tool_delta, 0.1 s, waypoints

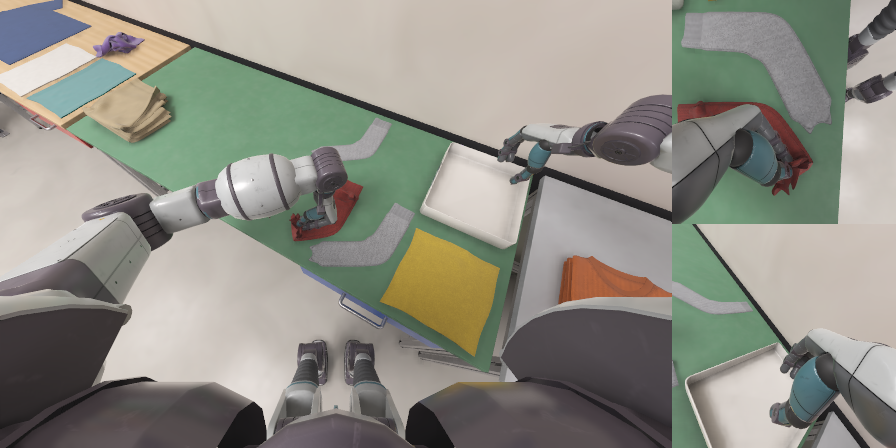R 481 488 424, 0 100 1, -1 -1 100, 55, tips 21 20 153, 30 96 155, 6 96 154. L -104 674 343, -74 67 -8, -66 -74 -7, 0, tips 20 -46 154, 28 -64 155, 6 -62 154. Base. Head 0 63. Camera 1514, 0 89 45, 100 0 0

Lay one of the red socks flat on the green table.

R500499499500500500501t500500500i500501500m500500500 L500496497497499500501t505463484i500524489m501508496 B500500500
